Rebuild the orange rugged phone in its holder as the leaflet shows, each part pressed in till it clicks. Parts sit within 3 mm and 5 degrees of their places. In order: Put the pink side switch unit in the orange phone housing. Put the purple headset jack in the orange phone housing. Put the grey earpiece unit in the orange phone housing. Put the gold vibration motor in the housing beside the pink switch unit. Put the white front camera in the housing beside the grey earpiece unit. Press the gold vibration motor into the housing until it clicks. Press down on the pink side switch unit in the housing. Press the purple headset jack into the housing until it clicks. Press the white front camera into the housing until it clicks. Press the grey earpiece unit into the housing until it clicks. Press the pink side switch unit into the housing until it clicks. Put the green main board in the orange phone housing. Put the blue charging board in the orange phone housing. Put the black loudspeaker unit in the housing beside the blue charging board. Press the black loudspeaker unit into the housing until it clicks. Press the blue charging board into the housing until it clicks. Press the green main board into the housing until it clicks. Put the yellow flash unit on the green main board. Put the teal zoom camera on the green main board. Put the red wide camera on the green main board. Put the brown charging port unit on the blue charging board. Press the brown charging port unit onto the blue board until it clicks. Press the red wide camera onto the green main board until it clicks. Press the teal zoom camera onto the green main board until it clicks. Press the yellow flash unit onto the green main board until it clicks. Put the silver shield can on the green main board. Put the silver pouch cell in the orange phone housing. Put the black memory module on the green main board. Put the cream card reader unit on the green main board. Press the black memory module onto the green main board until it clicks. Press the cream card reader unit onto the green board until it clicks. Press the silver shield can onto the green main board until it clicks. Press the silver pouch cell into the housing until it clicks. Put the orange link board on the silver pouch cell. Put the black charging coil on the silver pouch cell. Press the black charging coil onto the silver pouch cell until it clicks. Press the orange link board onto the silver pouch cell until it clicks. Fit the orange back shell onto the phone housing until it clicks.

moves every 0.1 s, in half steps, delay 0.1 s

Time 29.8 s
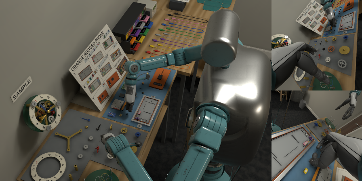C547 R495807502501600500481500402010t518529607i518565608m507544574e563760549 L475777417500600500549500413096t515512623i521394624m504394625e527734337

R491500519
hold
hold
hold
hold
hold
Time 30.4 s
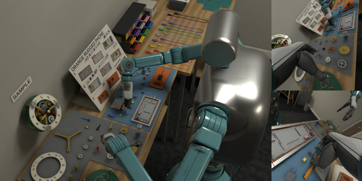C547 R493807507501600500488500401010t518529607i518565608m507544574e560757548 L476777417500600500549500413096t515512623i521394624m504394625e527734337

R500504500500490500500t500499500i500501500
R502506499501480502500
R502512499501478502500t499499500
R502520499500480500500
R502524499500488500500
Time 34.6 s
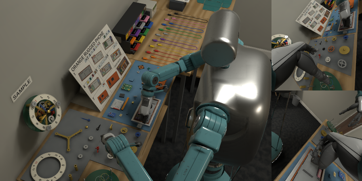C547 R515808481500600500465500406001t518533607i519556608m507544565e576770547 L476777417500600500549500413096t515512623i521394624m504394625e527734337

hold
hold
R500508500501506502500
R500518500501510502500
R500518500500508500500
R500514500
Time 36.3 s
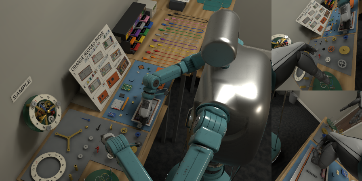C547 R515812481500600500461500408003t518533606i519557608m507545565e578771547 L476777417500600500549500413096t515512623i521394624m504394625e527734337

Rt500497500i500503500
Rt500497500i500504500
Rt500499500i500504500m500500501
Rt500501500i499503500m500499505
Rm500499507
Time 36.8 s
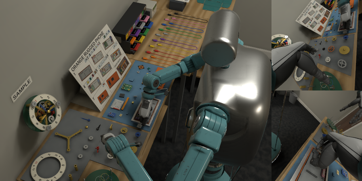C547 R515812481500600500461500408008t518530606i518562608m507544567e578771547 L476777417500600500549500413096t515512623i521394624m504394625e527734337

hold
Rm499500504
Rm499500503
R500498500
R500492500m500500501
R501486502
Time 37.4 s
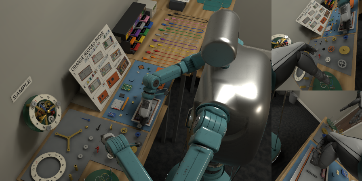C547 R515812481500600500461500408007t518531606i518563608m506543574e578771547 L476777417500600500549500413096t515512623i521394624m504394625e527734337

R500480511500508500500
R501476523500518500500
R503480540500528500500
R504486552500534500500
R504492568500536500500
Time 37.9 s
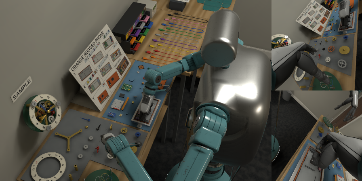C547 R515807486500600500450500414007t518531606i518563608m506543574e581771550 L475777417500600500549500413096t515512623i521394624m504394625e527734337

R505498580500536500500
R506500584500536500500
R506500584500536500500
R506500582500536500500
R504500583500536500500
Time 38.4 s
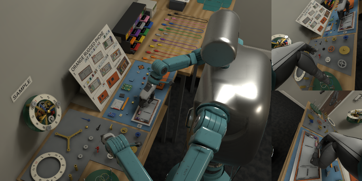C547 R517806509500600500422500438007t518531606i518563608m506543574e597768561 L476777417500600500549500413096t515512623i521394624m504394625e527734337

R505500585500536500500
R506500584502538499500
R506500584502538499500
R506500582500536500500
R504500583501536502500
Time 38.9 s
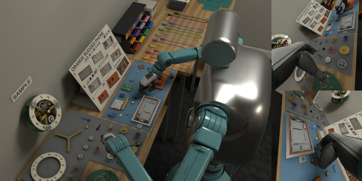C547 R518805529500600500406500465007t518531606i518563608m506543574e606764566 L476777417500600500549500413096t515512623i521394624m504394625e527734337

R506502584500536500500
R506500584500536500500
R506500582502536499500
R506500582502538499500
R506500582500538500500
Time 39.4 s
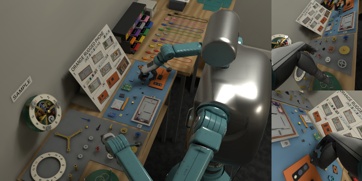C547 R520805554500600500400500502007t518531606i518563608m506543574e615759569 L476777417500600500549500413096t515512623i521394624m504394625e527734337

R504500572500536500500
R503500559502536499500
R501500540502532499500
R502500527501524502500
R501500517501516502500
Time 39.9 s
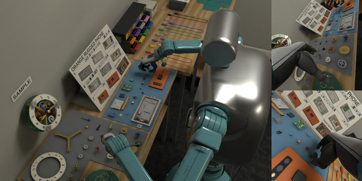C547 R521805569500600500405500532007t518531606i518563608m506543574e616760569 L476777417500600500549500413096t515512623i521394624m504394625e527734337

R500500511500508500500
R500500504
hold
hold
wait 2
R499512498
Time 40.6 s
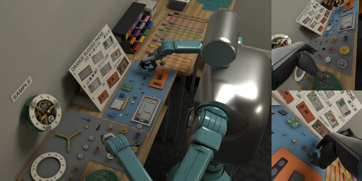C547 R521805572500600500408500538007t518531606i518563608m506543574e616760568 L476777417500600500549500413096t515512623i521394624m504394625e527734337

R497524497500502500500
R498528496
R499526498
R500522500
R501518502
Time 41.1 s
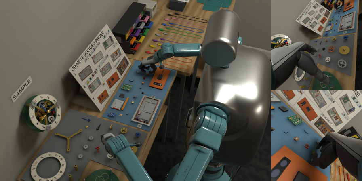C547 R520812571500600500408500539007t518531606i518563608m506543574e616763566 L476777417500600500549500413096t515512623i521394624m504394625e527734337

R500512500
R500508500
hold
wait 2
Rt500505500i501494500
hold
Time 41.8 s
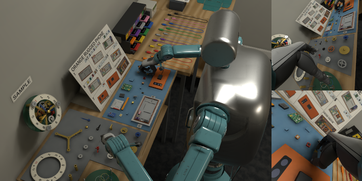C547 R520814571500600500408500539007t518531606i518563608m506543574e616764566 L476777417500600500549500413096t515512623i521394624m504394625e527734337

Ri501494499
Rt500502500i501494499
Rt500498499i500498499
Rt500501498i500497498m500500498
Rm500500497
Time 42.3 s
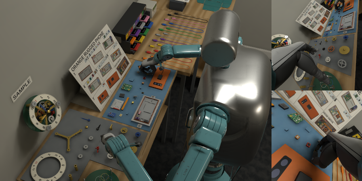C547 R520814571500600500408500539001t518534607i519557609m506543574e616764566 L476777417500600500549500413096t515512623i521394624m504394625e527734337

Rt501504498i501497498m500500497
Ri501496498m500500497
Rm500500497
Rm500500497
R500496500m500500497
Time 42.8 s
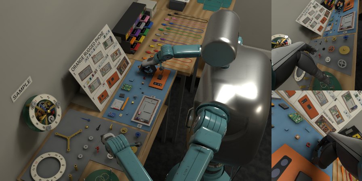C547 R520814571500600500408500539001t518534606i519557608m506543569e616764566 L476777417500600500549500413096t515512623i521394624m504394625e527734337

R500490500
R499482492m500501498
R496476480
R491474463
R486476441
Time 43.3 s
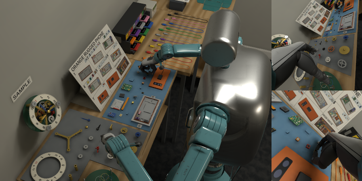C547 R520810569500600500408500539001t518534606i519557608m506544566e616763566 L476777417500600500549500413096t515512623i521394624m504394625e527734337

R483482423e468524481
R479492407e461532468
R477498397499500498500e456538455
R478500394e453540448
R478500394e453538444
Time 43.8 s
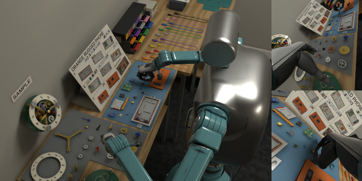C547 R515807548500600500408500539002t518534606i519557608m506544565e607771559 L475777417500600500549500413096t515512623i521394624m504394625e527734337

R478502394e452534440
R478500394e451530438
R478502394500500500500e451526434
R476500395e452520431
R478500394500502500500e451516429
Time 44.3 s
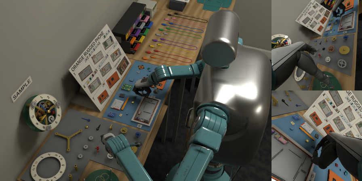C547 R509807516500600500408500540002t518534606i519557608m506544565e592780539 L476777417500600500549500413096t515512623i521394624m504394625e527734337

R479500403
R484500418
R488500438
R490504454
R494506470
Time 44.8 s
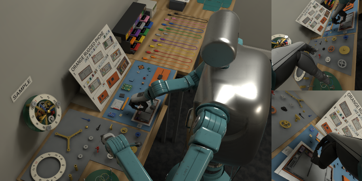C547 R504807496500600500409500541002t518534606i519557608m506544565e584782526 L476777417500600500549500413096t515512623i521394624m504394625e527734337

R497506482
R499504492
hold
hold
hold
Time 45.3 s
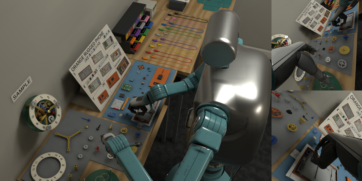C547 R503808491500600500409500540002t518534606i519557608m506544565e582782522 L476777417500600500549500413096t515512623i521394624m504394625e527734337

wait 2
R502508499500496500500
R504516500500492500500
R504518500500492500500
R500514500
R498510501
R500506500
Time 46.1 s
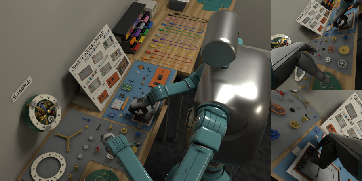C547 R504811491500600500407500536002t518534606i519557608m506544565e584783524 L476777417500600500549500413096t515512623i521394624m504394625e527734337

hold
hold
hold
Rt500502499i500498499
Rt500499500i500499500
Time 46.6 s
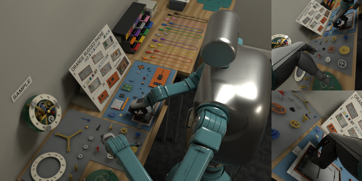C547 R504812491500600500407500536001t518534606i519557608m506544565e584783524 L475777417500600500549500413096t515512623i521394624m504394625e527734337

Ri500501500
Rt500498500i500502500
Rt500497500i500503500
Rt500497500i500503500
Rt500499500i500503500
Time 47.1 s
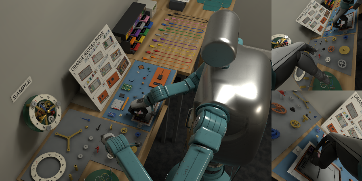C547 R504812491500600500407500536005t518531606i519559608m506544565e584783524 L476777417500600500549500413096t515512623i521394624m504394625e527734337

Ri499503500
Rm500500501
Rm500499504
Rm500500506
Rm500500506
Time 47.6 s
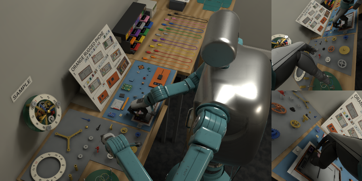C547 R504812491500600500407500536007t518531606i518563608m506544569e584783524 L476777417500600500549500413096t515512623i521394624m504394625e527734337

Rm500500502
R500496500m500500502
R500490500m500500502
R499482507501496502500
R500476522501488502500
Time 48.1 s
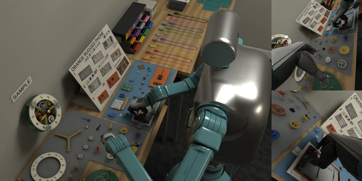C547 R504810491500600500407500536007t518531606i518563608m506544573e584783524 L476777417500600500549500413096t515512623i521394624m504394625e527734337

R502480542500478500500m500500501
R502490562499470498500e515482578
R501498582499464498500
R501500601500464500500
R503500611498464501500
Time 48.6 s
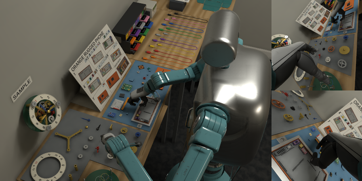C547 R504807507500600500401500511007t518531606i518563608m506544574e587779539 L475777417500600500549500413096t515512623i521394624m504394625e527734337

R503500613498464501500
R503500613500464500500
R503500611500462500500
R503500613499462498500
R501500614499464498500
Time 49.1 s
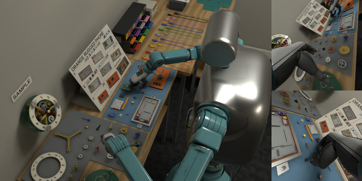C547 R505807537500600500403500477007t518531606i518563608m506544574e597765563 L476777417500600500549500413096t515512623i521394624m504394625e527734337

R501500612500464500500
R503500611500464500500
R503500602500462500500
R503500587500462500500
R501500566500466500500
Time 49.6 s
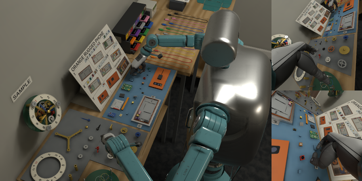C547 R506807569500600500418500443007t518531606i518563608m506544574e594753573 L476777417500600500549500413096t515512623i521394624m504394625e527734337

R500500548500470500500
R501500530500478500500
R501500517502488499500
R501500508502494499500
hold
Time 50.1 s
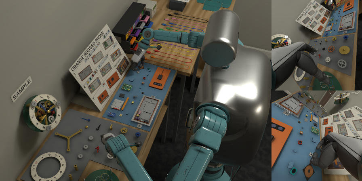C547 R506807577500600500429500430007t518531606i518563608m506544574e587751572 L476777417500600500549500413096t515512623i521394624m504394625e527734337

hold
hold
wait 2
R498512501
R497524499500498500500
R499528498
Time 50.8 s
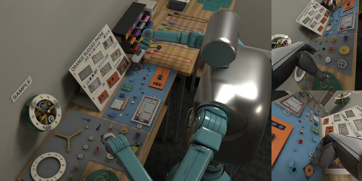C547 R506809577500600500429500430007t518531606i518563608m506544574e586751572 L476777417500600500549500413096t515512623i521394624m504394625e527734337

R500526500
R500522500
R500518500
R500512500
R499506498
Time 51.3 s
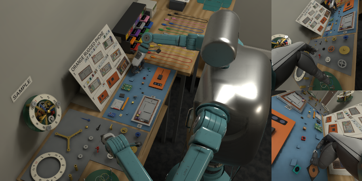C547 R506815577500600500429500429007t518531606i518563608m506544574e585753570 L476777417500600500549500413096t515512623i521394624m504394625e527734337

hold
R500502500
hold
hold
Rt499503501i500497500
Rt499505501i500495500
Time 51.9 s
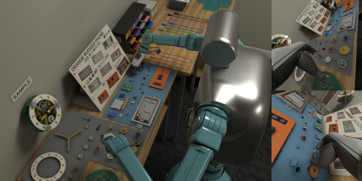C547 R506815577500600500429500429006t518532606i518562608m506544574e584753570 L476777417500600500549500413096t515512623i521394624m504394625e527734337

Ri501495500
Rt500503500i501494500
Rt500499500i501494500
Rt500499498i500498498
Rt501502497i501498497m500500497
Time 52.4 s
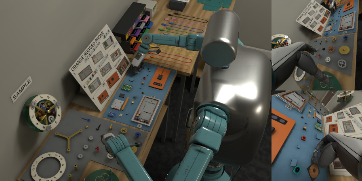C547 R506815577500600500429500429001t517534607i519556609m506544574e584753570 L476777416500600500549500413096t515512623i521394624m504394625e527734337

Ri500499498
Rt500504499i500497499m500500497
Ri500496499m500500497
Rm500500497
Rm500500497
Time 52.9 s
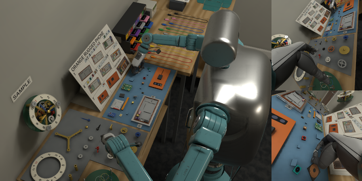C547 R506815577500600500429500429001t518534606i518557608m506544569e584753570 L476777417500600500549500413096t515512623i521394624m504394625e527734337

hold
R500500500m500500497
R500494500
R499486498
R499478487500498500500t501504498m500501498
R501474471500494500500
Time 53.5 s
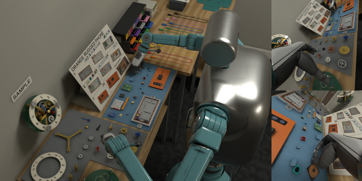C547 R506813576500600500429500429001t517534607i518557608m507544565e585753571 L476777417500600500549500413096t515512623i521394624m504394625e527734337

R503470449500492500500
R504470431500490500500
R503478412498490501500
R502490400498490501500
R503498393500490500500
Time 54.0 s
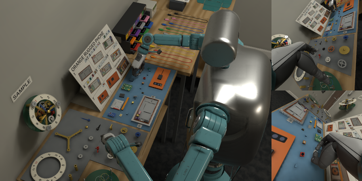C547 R506806559500600500435500424002t518534607i518557608m507545564e590755571 L476777417500600500549500413096t515512623i521394624m504394625e527734337

R503500391500490500500
R503500393498488501500
R503500393497488499500e484514483
R503500393499490498500
R502500393500490500500
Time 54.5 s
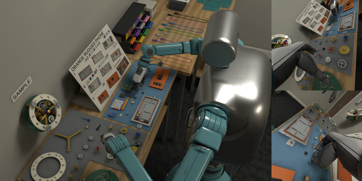C547 R507806530500600500443500418002t518534607i518557608m507545564e587759566 L476777417500600500549500413096t515512623i521394624m504394625e527734337

R503500393498488501500
R503500393498490501500
R503500393500490500500
R502500395500490500500
R501498409500488500500
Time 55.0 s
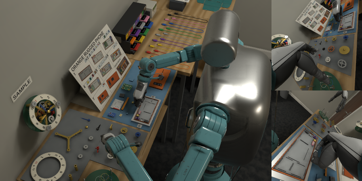C547 R508806500500600500452500413002t518534607i518557608m507545564e578765555 L476777417500600500549500413096t515512623i521394624m504394625e527734337

R502500426500490500500
R501502445500492500500
R502504462498492501500
R502504478
R501504487500498500500
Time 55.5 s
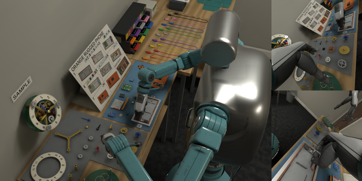C547 R508807485500600500459500409002t518534607i518557608m507545564e573767549 L476777417500600500549500413096t515512623i521394624m504394625e527734337

hold
hold
hold
hold
R500502500
hold
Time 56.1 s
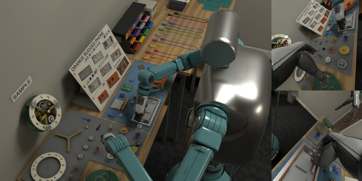C547 R508807483500600500459500409002t518534607i518557608m507545564e573768548 L476777417500600500549500413096t515512623i521394624m504394625e527734337

hold
hold
R504508498500494500500
R506516500500492500500
R504518500500494500500
R501514502
